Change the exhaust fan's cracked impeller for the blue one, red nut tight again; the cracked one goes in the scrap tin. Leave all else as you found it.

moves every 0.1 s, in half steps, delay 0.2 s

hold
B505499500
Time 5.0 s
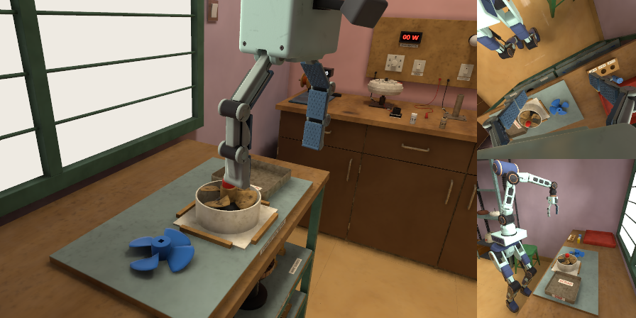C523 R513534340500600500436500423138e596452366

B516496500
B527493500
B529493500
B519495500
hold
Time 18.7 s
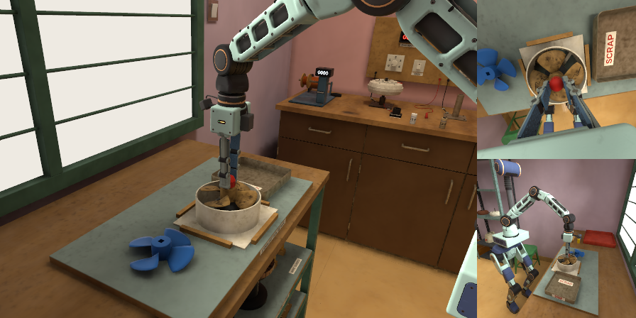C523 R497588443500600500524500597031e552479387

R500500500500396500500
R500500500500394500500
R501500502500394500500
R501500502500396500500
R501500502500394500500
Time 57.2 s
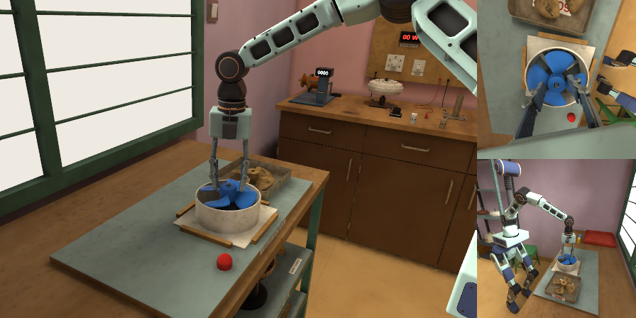C523 R497590443500600500600500495054e573481420

R500464440500488500500
R499486407500482500500
R497504390502480499500
R497508385499478498500
R499512385499476498500
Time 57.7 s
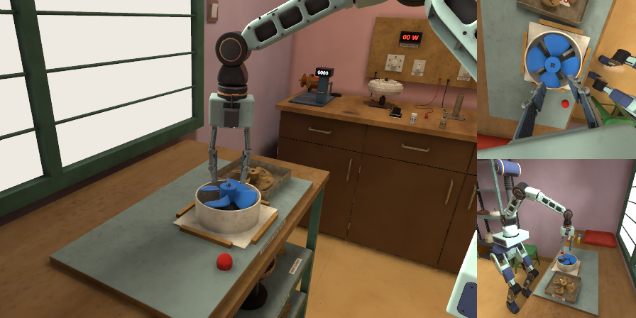C523 R497582428499600500600501506054e575473412

R500520391500478500500
R499538407498482501500
R501556433497488499500
R499566462497492499500
R499560485
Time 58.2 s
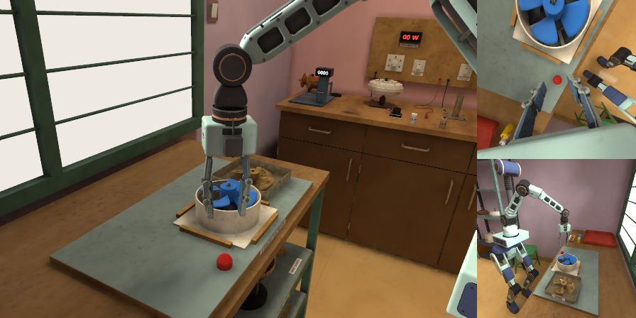C523 R497589399500600500597500525054e570472404

R501546497
R500530500
R500512500501500502500
hold
hold
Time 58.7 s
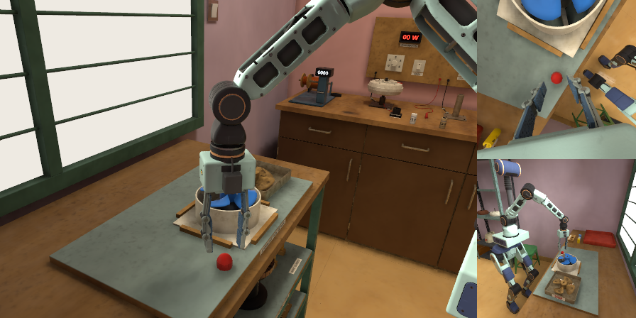C523 R497601396500600500596500527054e565476405

hold
R500512500
R500526500
R500538500
R503540501
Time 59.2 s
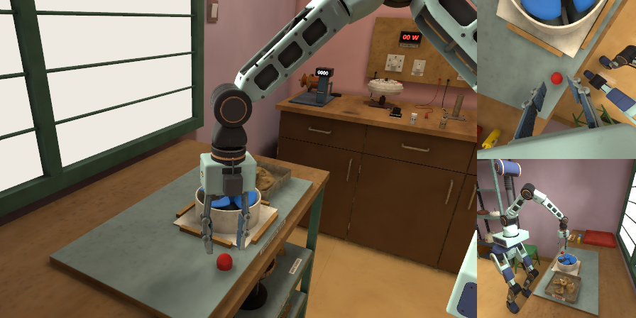C523 R497603396500600500596500527054e564477406

R502532499
R502520499
R500508500
hold
hold
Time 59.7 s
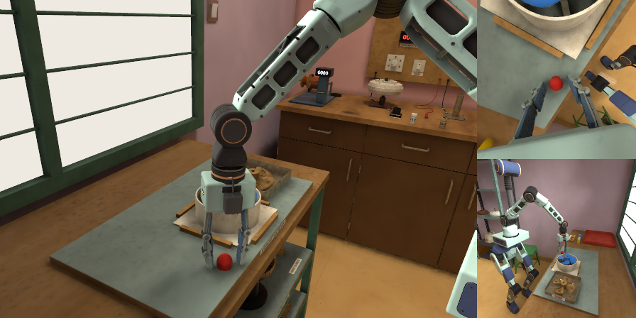C523 R497611396500600500596500527054e561481406

R500500500500500500471
hold
hold
hold
hold
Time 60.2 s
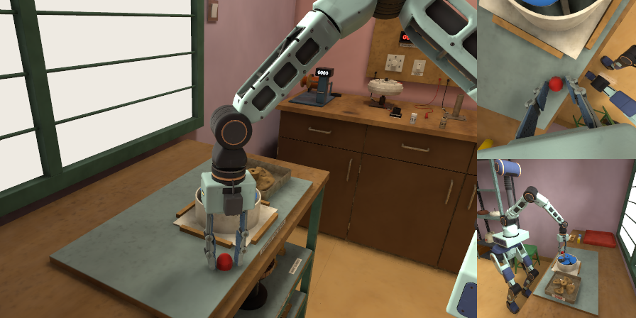C523 R497611396500600500596500527031e561481406

hold
R500500500500500500492
hold
hold
hold
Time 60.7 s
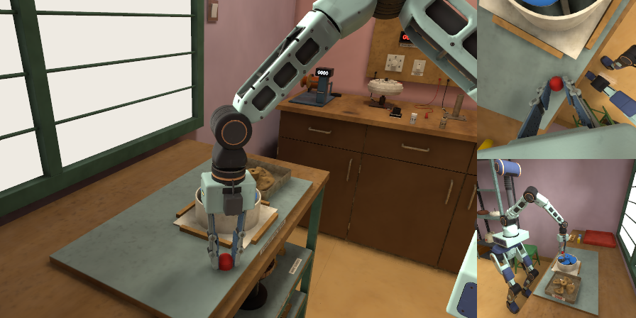C523 R497611396500600500596500527030e561481406

hold
R500486500
R500468500
R500440500
R501418502
R500402509499496498500
R498404519499488498500
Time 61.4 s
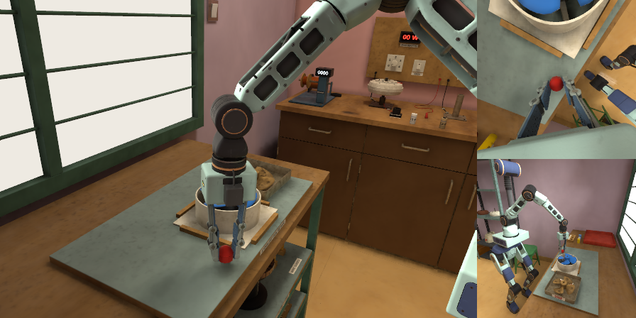C523 R497602396499600500596501527030e566475405

R499426538499478498500
R500450560500466500500
R501476584500452500500
R498492601500442500500
R498498610500438500500
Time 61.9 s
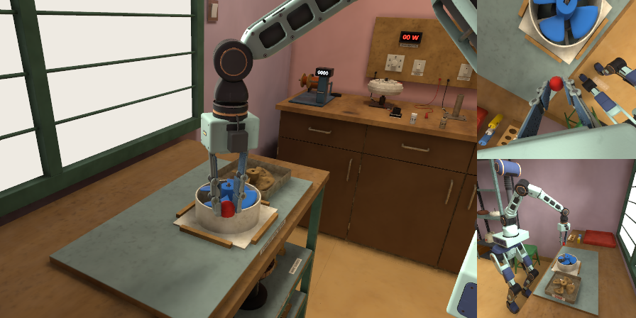C523 R497581406500600500588500547030e575471409

R499498607500438500500
R500498596503442501500
R499500585503450501500
R499508567502462499500
R500518547500472500500
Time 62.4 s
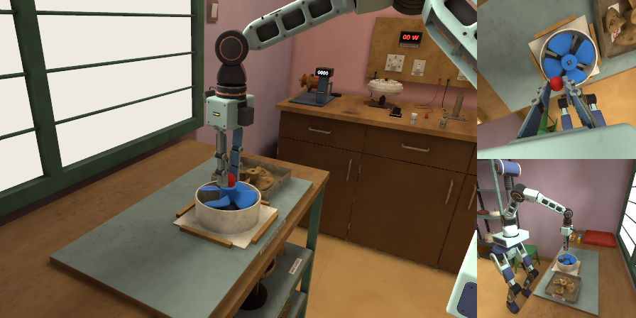C523 R497581434500600500550500587030e579481424

R501522524501484502500
R499518507
R500510500
hold
R500500500
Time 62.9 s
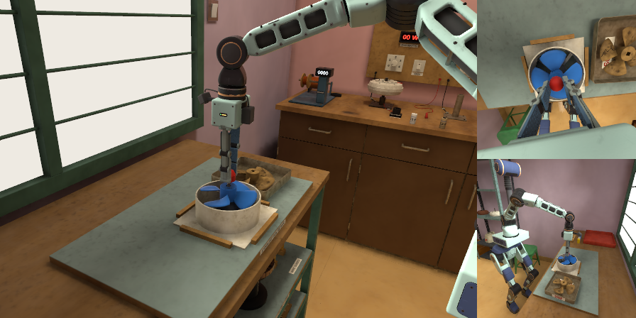C523 R497585443500600500534500594030e578485427

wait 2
R500502500
R500504500
R500506500
R500508500
R500508500
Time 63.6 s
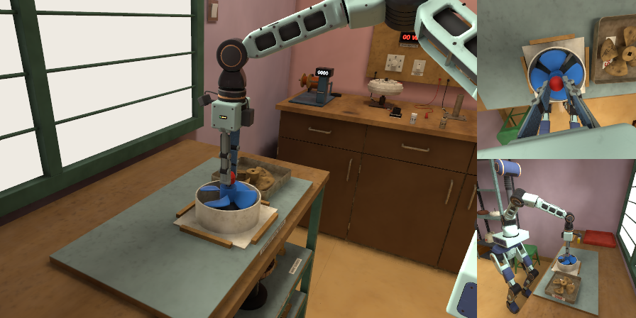C523 R497586443500600500534500594030e578485428

R500508500
R500508500
R500500500
hold
hold
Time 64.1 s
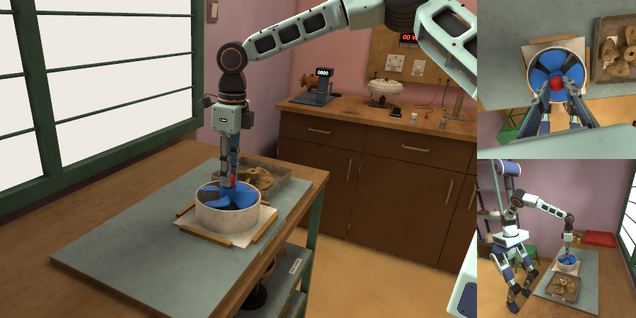C523 R497587443500600500534500594030e578486428

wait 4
R498502501500502500500
R498502501500516500500
R498502501500536500500
R498502501500564500500
R498502501500586500500
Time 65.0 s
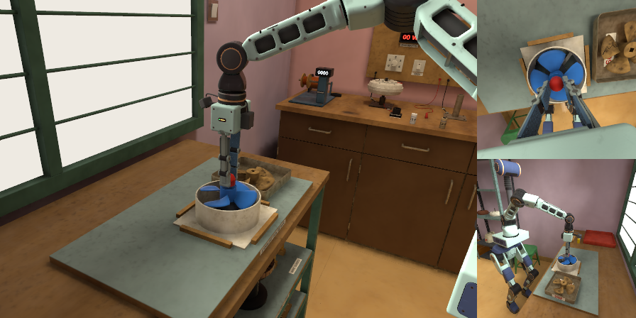C523 R497587443500600500546500589030e577485427

R498502501500598500500
R498502501500602500500
R498502501500606500500
R498502501500606500500
R498502501500606500500
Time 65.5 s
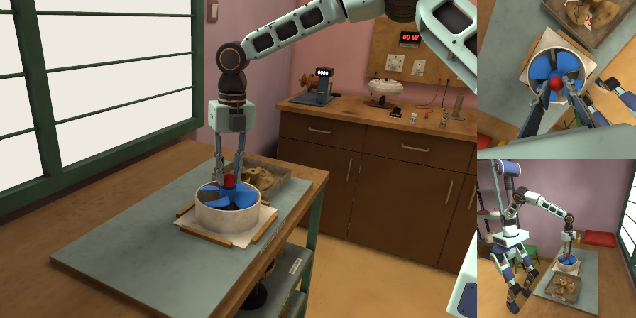C523 R497587443500600500598500518030e574481420

R498502501500606500500
R498502501500606500500
R498502501500606500500
R498502501500606500500
R498502501500606500500
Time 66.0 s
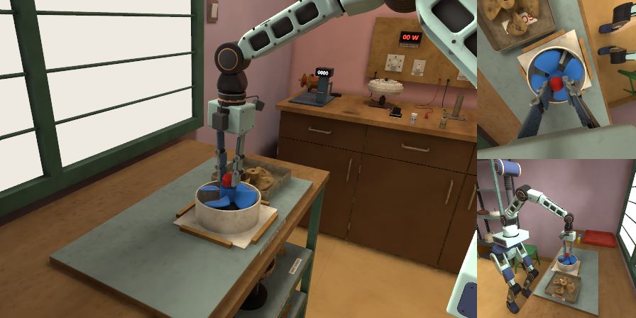C523 R497587443500600500568500427030e570478413

R496502502500606500500
R496502502500606500500
R499502503500604500500
R499502503500604500500
R499502503500606500500
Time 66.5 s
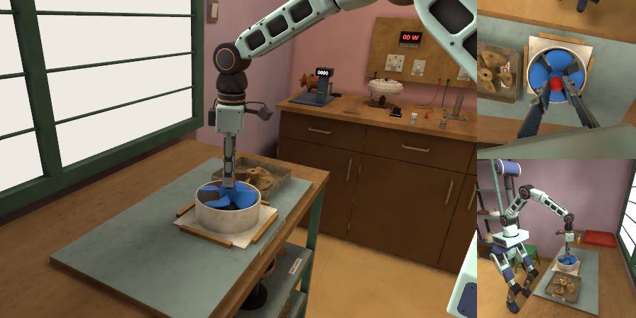C523 R497587443500600500475500403030e565477406

R499500503501606502500
R499500503501606502500
R499500503500606500500
R499500503500606500500
R499500503501606502500
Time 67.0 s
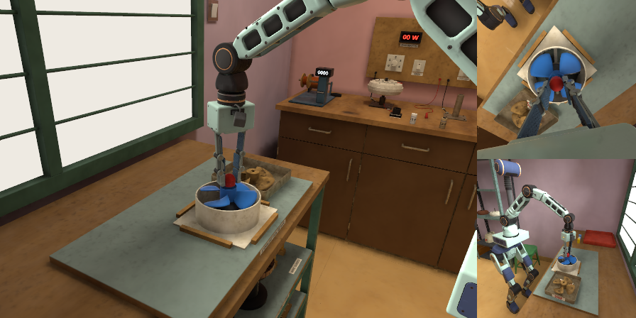C523 R497587443501600500405500468030e561476400

R499500503501604502500
R501500502500606500500
R501500502500604500500
R501500502502604499500
R501500502502604499500
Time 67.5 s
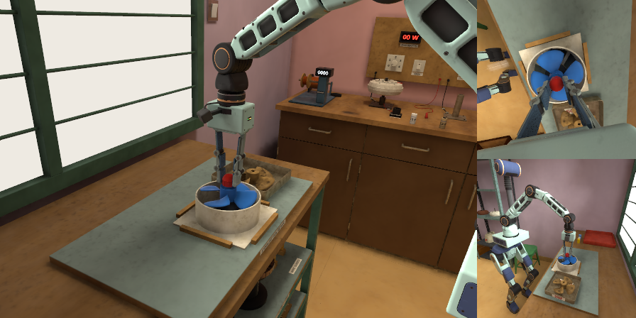C523 R497587443500600499422501563030e557477393

R501500502502606499500
R501500502500606500500
R501500502500604500500e489506481
R501500502502602499500
R500500500502594499500
